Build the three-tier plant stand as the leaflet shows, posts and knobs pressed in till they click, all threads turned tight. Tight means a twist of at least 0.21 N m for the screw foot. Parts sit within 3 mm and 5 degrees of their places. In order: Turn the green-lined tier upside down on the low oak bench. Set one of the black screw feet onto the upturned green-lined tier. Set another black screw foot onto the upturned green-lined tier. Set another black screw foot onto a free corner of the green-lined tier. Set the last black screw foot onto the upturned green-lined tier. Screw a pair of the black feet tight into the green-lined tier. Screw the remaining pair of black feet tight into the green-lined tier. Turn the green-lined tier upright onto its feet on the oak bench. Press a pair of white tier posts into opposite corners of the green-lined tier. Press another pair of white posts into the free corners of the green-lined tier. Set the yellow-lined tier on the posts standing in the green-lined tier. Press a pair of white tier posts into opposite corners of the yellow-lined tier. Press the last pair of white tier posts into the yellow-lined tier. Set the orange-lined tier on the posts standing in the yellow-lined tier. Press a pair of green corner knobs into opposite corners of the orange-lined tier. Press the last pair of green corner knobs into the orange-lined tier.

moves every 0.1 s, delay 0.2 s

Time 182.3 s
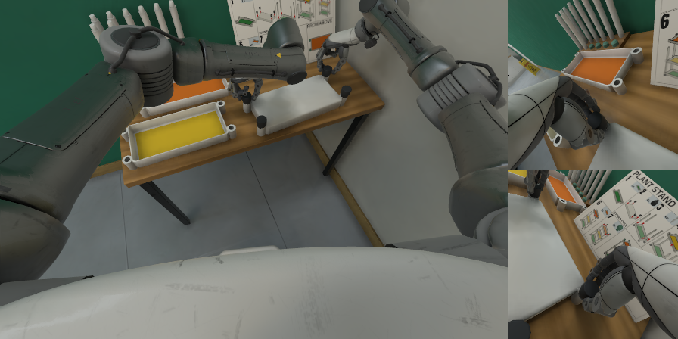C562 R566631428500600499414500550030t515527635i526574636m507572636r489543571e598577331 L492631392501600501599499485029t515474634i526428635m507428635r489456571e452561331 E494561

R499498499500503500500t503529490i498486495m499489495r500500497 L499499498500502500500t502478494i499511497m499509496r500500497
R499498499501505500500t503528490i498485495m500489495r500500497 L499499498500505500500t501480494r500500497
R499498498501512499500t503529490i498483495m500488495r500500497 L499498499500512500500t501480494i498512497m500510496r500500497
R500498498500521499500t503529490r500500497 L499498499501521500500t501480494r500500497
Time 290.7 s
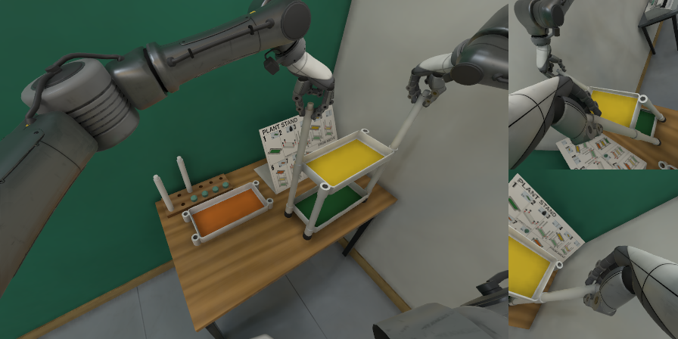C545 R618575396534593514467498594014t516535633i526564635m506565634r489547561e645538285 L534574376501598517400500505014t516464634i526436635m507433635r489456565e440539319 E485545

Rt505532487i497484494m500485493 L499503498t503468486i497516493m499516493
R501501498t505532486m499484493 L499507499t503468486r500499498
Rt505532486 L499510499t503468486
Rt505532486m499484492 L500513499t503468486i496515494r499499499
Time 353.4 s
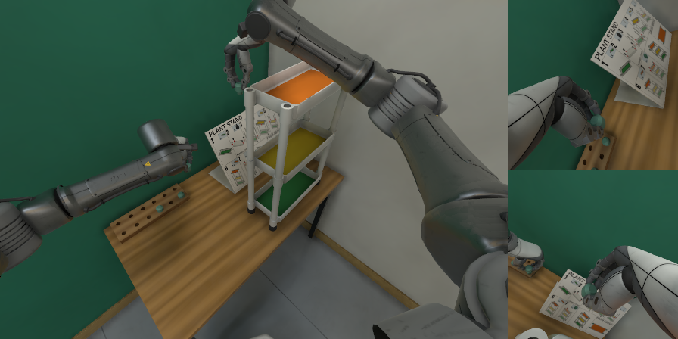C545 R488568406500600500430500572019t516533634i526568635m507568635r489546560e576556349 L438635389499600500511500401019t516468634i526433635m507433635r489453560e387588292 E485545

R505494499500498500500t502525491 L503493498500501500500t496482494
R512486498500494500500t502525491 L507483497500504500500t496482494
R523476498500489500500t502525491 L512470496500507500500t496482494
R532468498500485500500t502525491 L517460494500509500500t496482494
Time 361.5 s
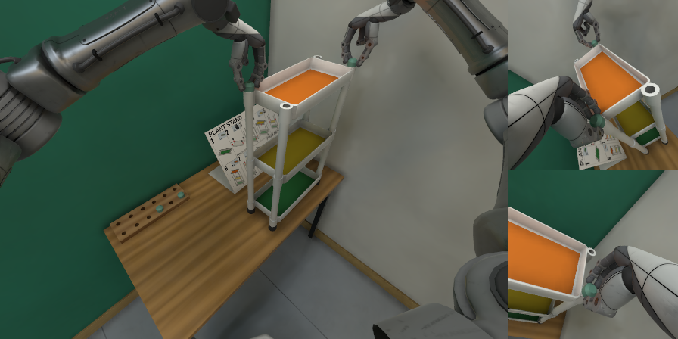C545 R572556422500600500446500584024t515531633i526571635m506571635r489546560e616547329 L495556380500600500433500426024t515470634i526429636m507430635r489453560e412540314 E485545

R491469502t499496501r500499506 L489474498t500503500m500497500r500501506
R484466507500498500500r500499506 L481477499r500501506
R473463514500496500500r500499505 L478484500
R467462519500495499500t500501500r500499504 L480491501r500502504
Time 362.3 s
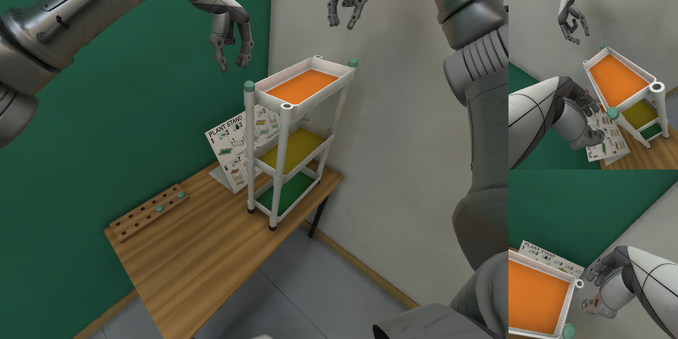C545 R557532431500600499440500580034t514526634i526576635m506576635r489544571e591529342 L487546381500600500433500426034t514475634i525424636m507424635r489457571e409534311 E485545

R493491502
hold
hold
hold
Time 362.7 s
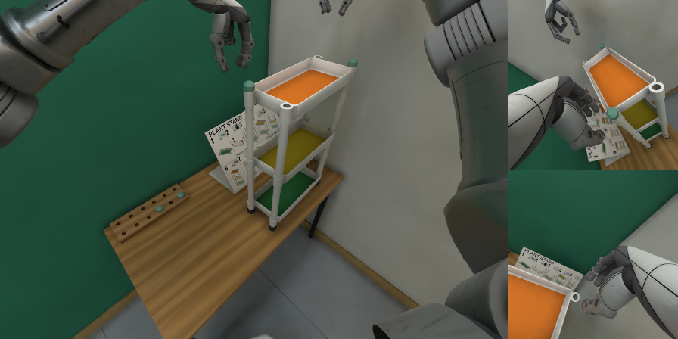C545 R553527433500600500438500579034t514526634i526576635m506576635r489544571e584525343 L487546381500600500433500426034t514475634i525424636m507424635r489457571e409534312 E485545

B500501500
B497508500
B492520500
B486535500
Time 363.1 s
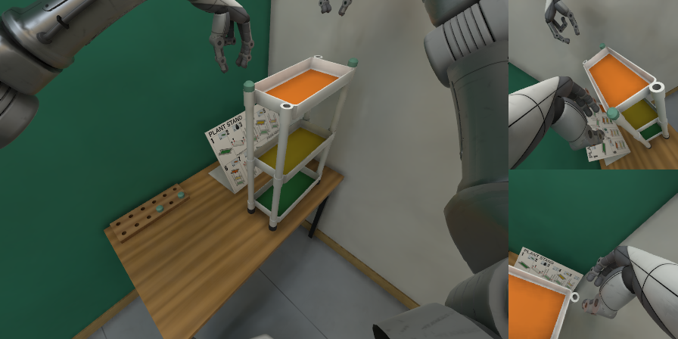C545 R552528433500600500438500579034t514526634i526576635m506576635r489544571e583525343 L487546381500600500433500426034t514475634i525424636m507424635r489457571e408534311 E485545

B481546500
B478555500
B477559500
R501501499 B477559500
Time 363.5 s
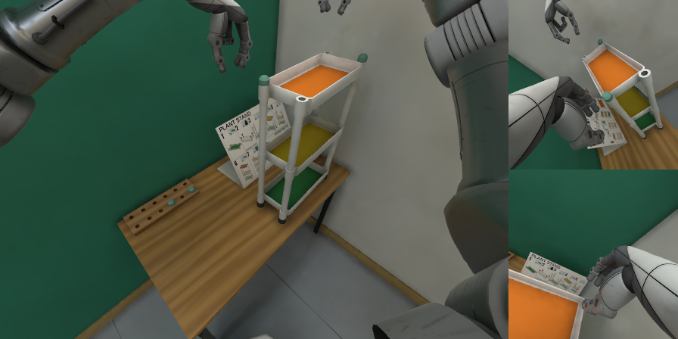C545 R552527433500600500438500579034t514526634i526576635m506576635r489544571e584525343 L486545380500600500433500426034t514475634i525424636m507424635r489457571e407534311 E485545

B478554500
B481546500
B486535500
B491522501
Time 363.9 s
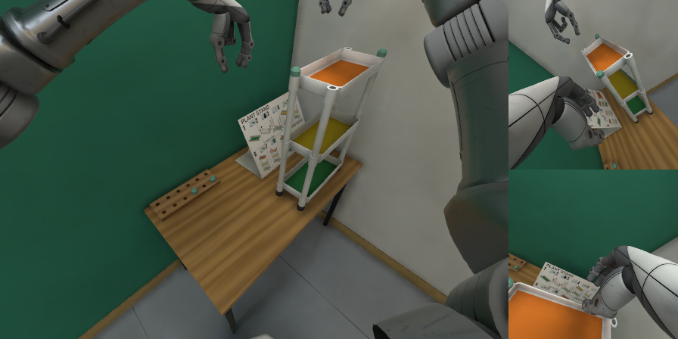C545 R553527434500600500439500579034t514526634i526576635m506576635r489544571e585525344 L487546381500600500433500426034t514475634i525424636m507424635r489457571e410534312 E485545

hold
hold
hold
hold
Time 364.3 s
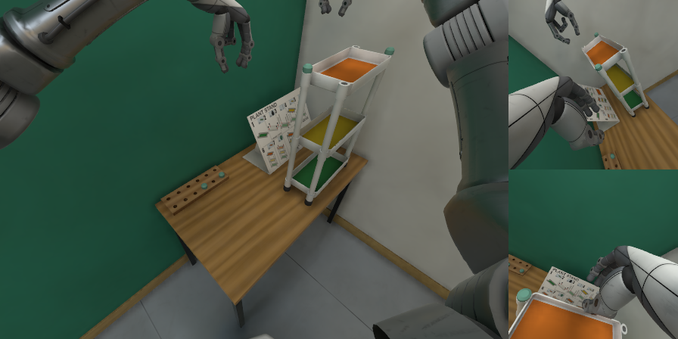C545 R553527434500600500439500579034t514526634i526576635m506576635r489544571e584525344 L487546381500600500433500426034t514475634i525424636m507424635r489457571e410534312 E485545

hold
hold
hold
hold
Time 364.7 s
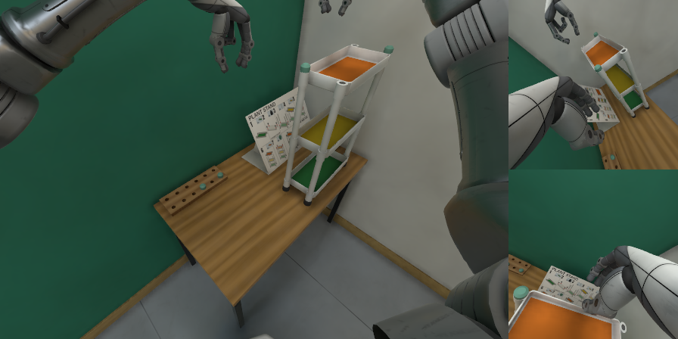C545 R552527433500600500438500579034t514526634i526576635m506576635r489544571e584525343 L487546381500600500433500426034t514475634i525424636m507424635r489457571e408534312 E485545

hold
hold
hold
R498501497 L498501497
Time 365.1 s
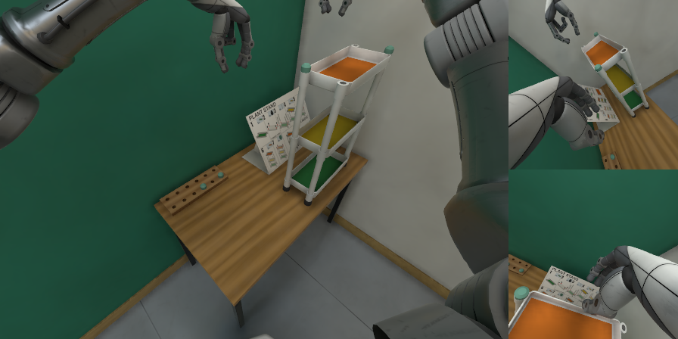C545 R553528433500600500438500579034t514526634i526576635m506576635r489544571e584525343 L487546381500600500433500426034t514475634i525424636m507424635r489457571e409534312 E485545

R499508497e495508502 L498508498e502510501
R500517498e494517502 L499517499e503519501
R500524498e495523502 L500524499e503525501
R499527498e498526501 L500527499e501528501
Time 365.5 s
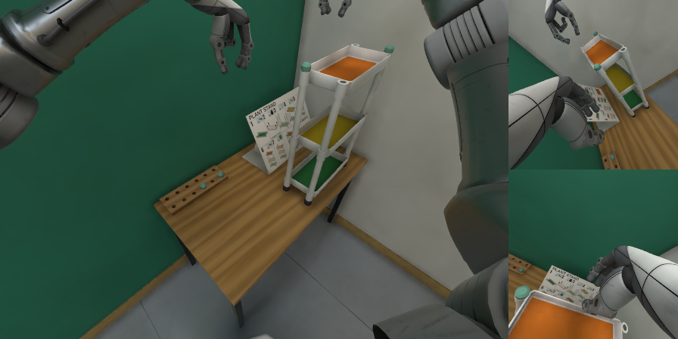C545 R553528434500600500439500579034t514526634i526576635m506576635r489544571e584525344 L487546381500600500433500426034t514475634i525424636m507424635r489457571e408534312 E485545

R499527497e498527501 L499528498e501528501
R499524497e496525502 L499525498e501526501
R498521498e494522502 L499521498e502524501
R498520498e494520502 L499520498e502523501
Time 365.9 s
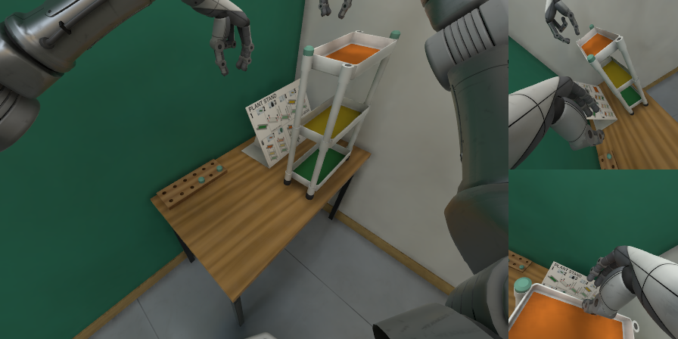C545 R553529433500600500439500579034t514526634i526576635m506576635r489544571e585526343 L487547381500600500433500426034t514475634i525424636m507424635r489457571e408535312 E485545

R499520498e495520502 L499520498e502522501
R499517498e494518501 L499517499e503520501
R499510498e491511501 L499510499e504515501
hold
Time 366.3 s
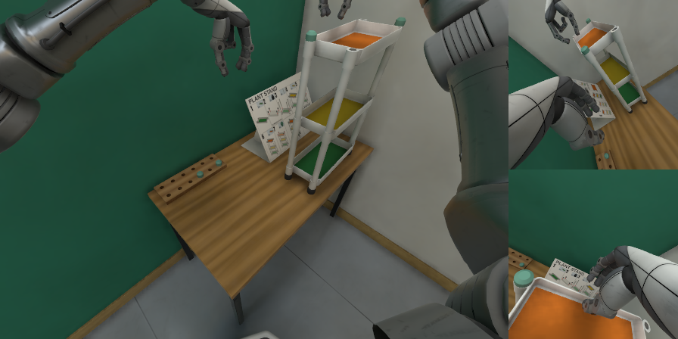C545 R553529434500600500439500579034t514526634i526576635m506576635r489544571e585526343 L487547381500600500433500426034t514475634i525424636m507424635r489457571e408535312 E485545

hold
hold
hold
hold
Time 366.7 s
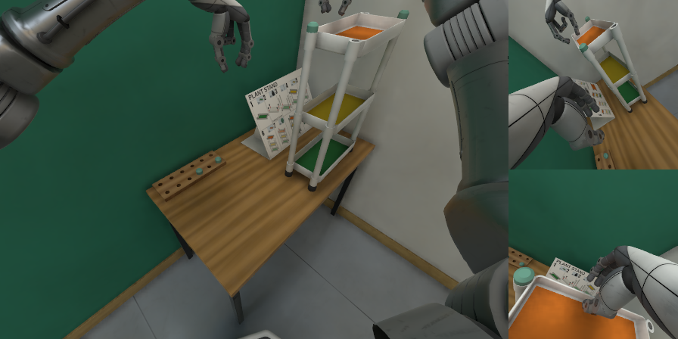C545 R552527434500600500438500579034t514526634i526576635m506576635r489544571e584525343 L487546381500600500433500426034t514475634i525424636m507424635r489457571e409534312 E485545

R489501495498501499500 L495509501500499500500
R476502491495502498500 L491519503
R461503487492503496500 L485530506500498500500
R451504484490503495500 L480538509500497500500
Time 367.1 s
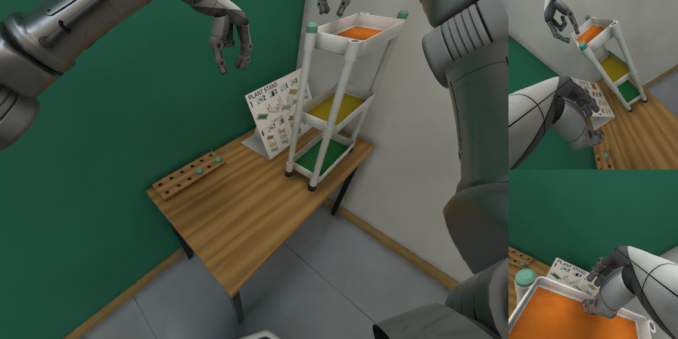C545 R549528432501600497440503580034t514526634i526576635m506576635r489544571e581525344 L485549382500600500433500425034t514475634i525424636m507424635r489457571e407537312 E485545

R445504482489503495500 L478545511500496500500
R443505482489504495500 L478548512500496500500
R443508482489504495500 L478549512500496500500
R444512482489504495500 L477549511501496500500
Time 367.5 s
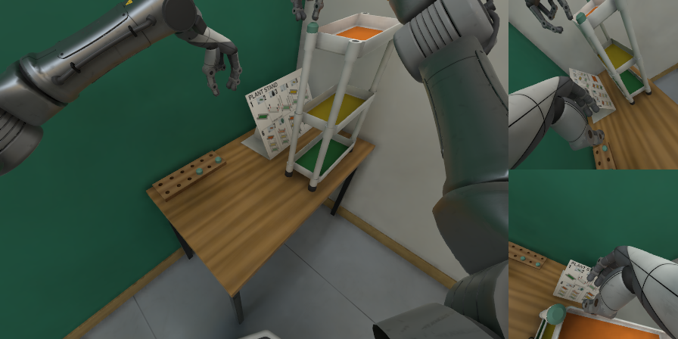C545 R528530425507598482444519581034t514526634i526576635m506576635r489544571e568523347 L478567387500600500437500422034t514475634i525424636m507424635r489457571e402548310 E485545

R445519484491503496500 L477549511501496500500
R447525486493503497500 L477549512500496500500e491528492
R453534490495503498500e471515503 L478549512500495500500e494526493
R459540493 L478549512500495500500e495526493
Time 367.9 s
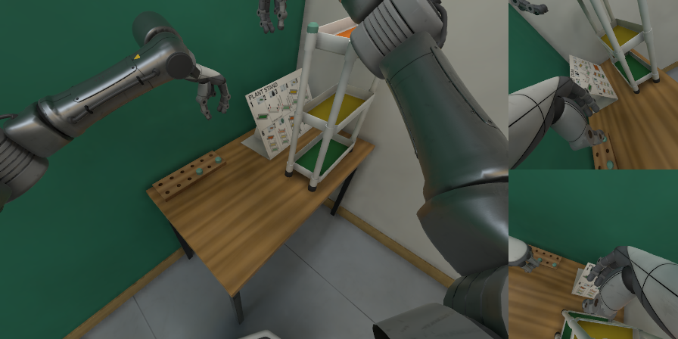C545 R506538419512594469450533580034t514526634i526576635m506576635r489544571e552524348 L469587392500600500442500419034t514475634i525424636m507424635r489457571e398560307 E485545

R467547496501501500500 L478549512501496500500
R472551499503500501500 L478549512501496500500
R477553501504500502500 L478548512501496500500
R479554502505500502500 L479549512500496500500
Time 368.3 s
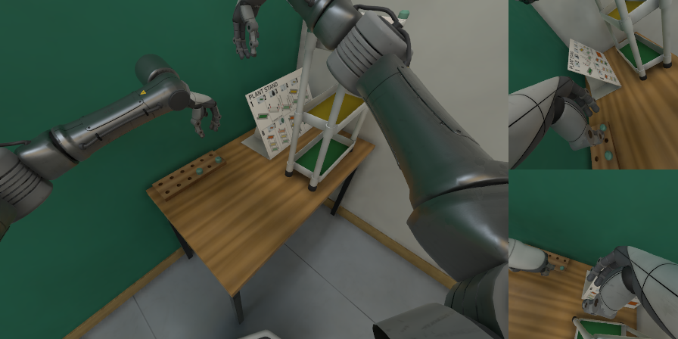C545 R492556417513594468452534581034t514526634i526576635m506576635r489544571e548536350 L459607397500600500447500415034t514475634i525424636m507424635r489457571e396571304 E485545

R481555502506500503500 L478549512500496500500
R482555503506500503500e502538500 L478549512501496500500
R482556503506499503500e500535499 L478548512501496500500
R481555503506499502500 L479547512501496500500
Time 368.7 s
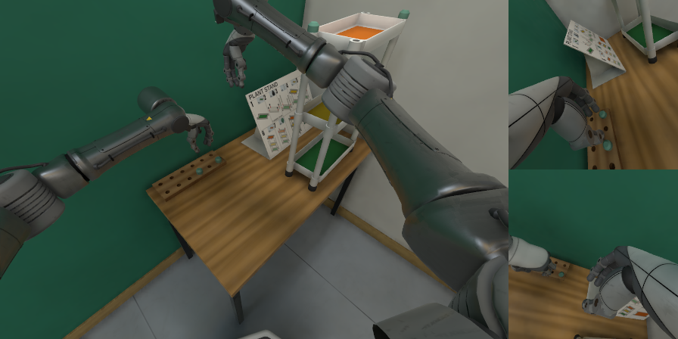C545 R483579419509596475451526583034t514526634i526576635m506576635r489544571e550552351 L450628402500600499451500413034t514475634i525424636m507424635r489457571e397580302 E485545

R481555503506500502500 L481544510501496501500
R481555503506500503500 L485539508501497501500
R481555503506500503500 L491529504
R482555503507500502500 L496520501
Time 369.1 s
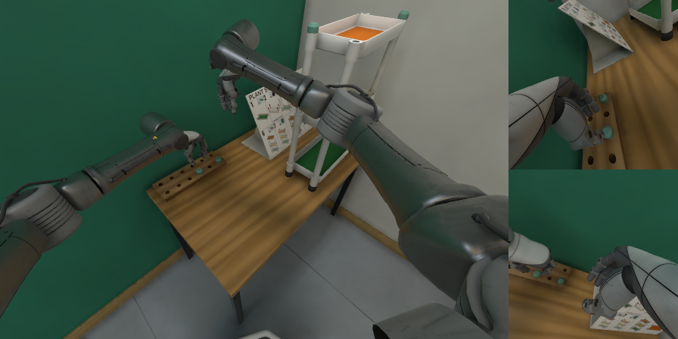C545 R475602421507598483449518584034t514526634i526576635m506576635r489544571e549566349 L442647407500600500456500410034t514475634i525424636m507424635r489457571e403588301 E485545

R481555503507500502500 L500510499
R481555503507499503500
R481555504506499503500e479526489
R483555503506500502500e476523489
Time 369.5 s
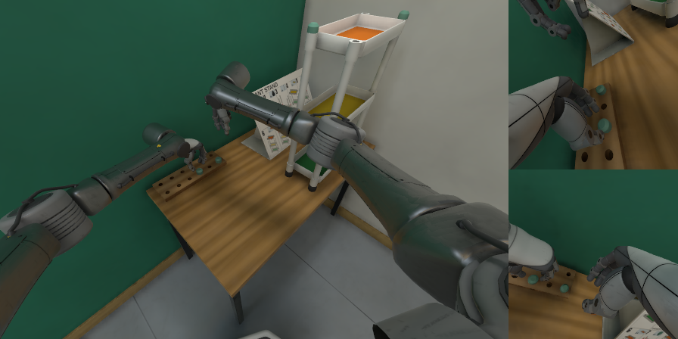C545 R467625423503600491448509585034t514526634i526576635m506576635r489544571e544579346 L441653408500600500456500410034t514475634i525424636m507424635r489457571e405590301 E485545

R484550503506500502500
R487545502506500502500
R493534502
R498524500
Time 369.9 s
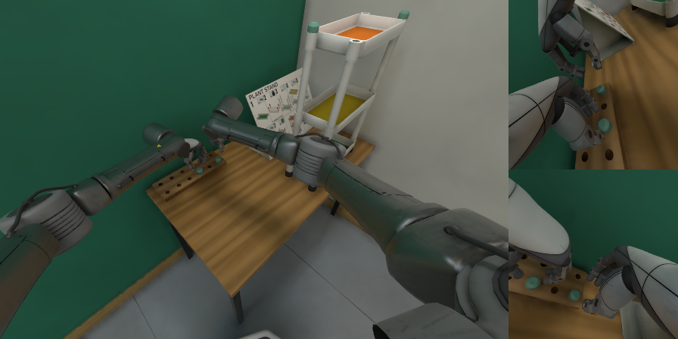C545 R460644425501600497448503585034t514526634i526576635m506576635r489544571e537586342 L441653408500600500456500410034t514475634i525424636m507424635r489457571e405590301 E485545

R501511499
hold
R501498499
hold
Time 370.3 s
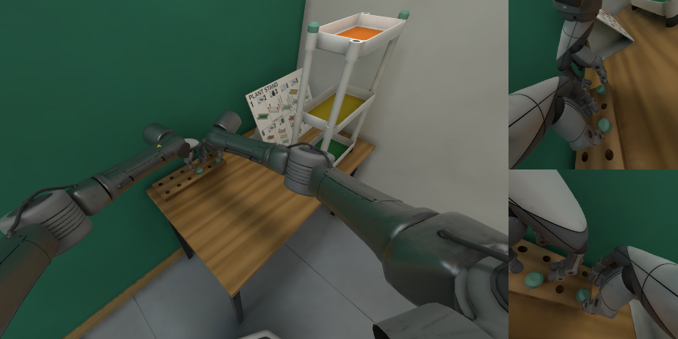C545 R459653425500600500448501585034t514526634i526576635m506576635r489544571e532591339 L441653408500600500456500410034t514475634i525424636m507424635r489457571e405590301 E485545

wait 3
R501498498 L502498499
R502498498
R502498498
hold
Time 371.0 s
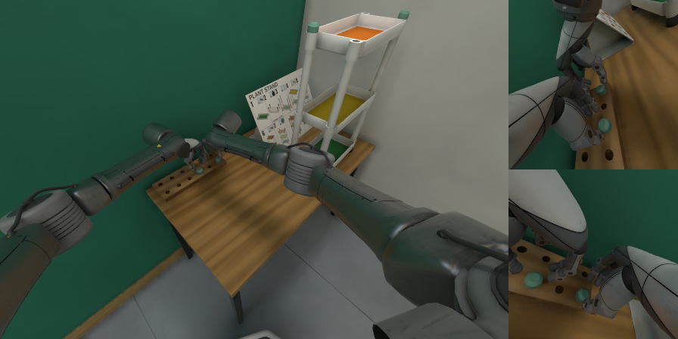C545 R459653425500600500448500585034t514526634i526576635m506576635r489544571e532591339 L442653408500600500456500410034t514475634i525424636m507424635r489457571e405590301 E485545

hold
R501506498t501504500i500496500m501497500 L500504498
R500514498t501505500i500495500m501495500 L501509497500499500500t500499500i500503500m500502500
R500518498t501505500i500495500 L501513497t501496501i500506500m500505500
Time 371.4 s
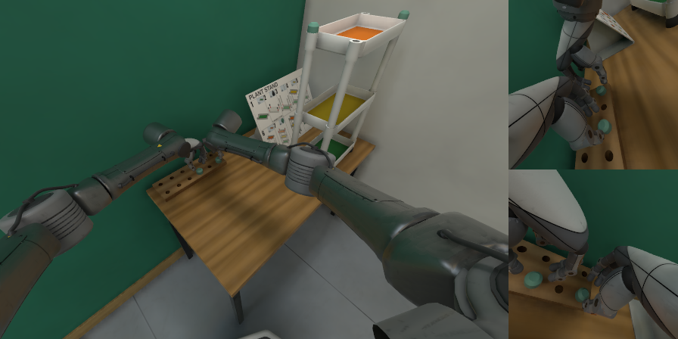C545 R459654426500600500448500585033t515527634i526575635m506576635r489544571e532591339 L442653408500600500456500410034t514475634i525424636m507424635r489457571e405591301 E485545

R500514499t501504500i500495500m500495500 L500513498i500506500
R501508498t501504500i500495500m500495500 L500511498t501496500i500506500m500505500
Rt500499500i500494500m500495500 L501508498t501495500i500506500m500505500
Rt500505499i499497499m500499499 L501504498500500500500t501495500i500504500m500505500
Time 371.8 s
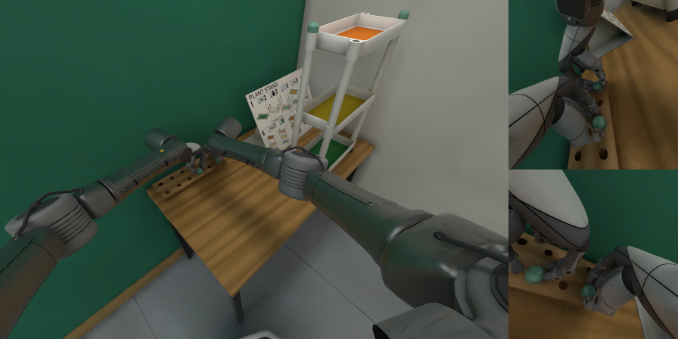C545 R459660426500600500448500585022t515531635i526569636m507569635r489544571e528592337 L442659407500600500457500410025t515471635i525431636m507429635r489457571e407593301 E485545

Rt502516495i498493497m499494497r500500498 Lt500500499m500501500
R501500498t503527491i498489496m499490496r500500497 Lt501490497i499507498m500504498r500500499
Rt503529489i498487495m499488495r500500497 Lt502479493i498512496m499509496r500500497
Rt503528490i498486495r500500497 L499500499t503472490i497515494m499513494
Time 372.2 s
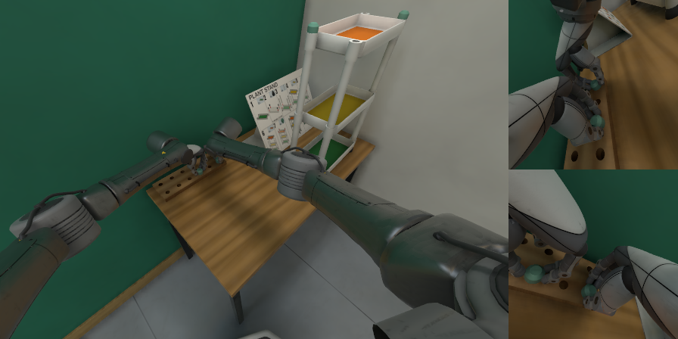C545 R459660426500600500448500585019t516533634i526568635m507568635r489544569e527592337 L442660407500600500457500410021t515469634i526433636m507431635r489457571e407594301 E485545

R501498498t503527490r500500497 Lt503473490r500500497
R501489498t502527490r500500497 L500500499t502473490i498516494m500513494r500500497
R502477498t502527490r500501497 L500498498t502474491m500513495r500500497
R505466497t502527490r500501497 L500489498t502473491r500500497
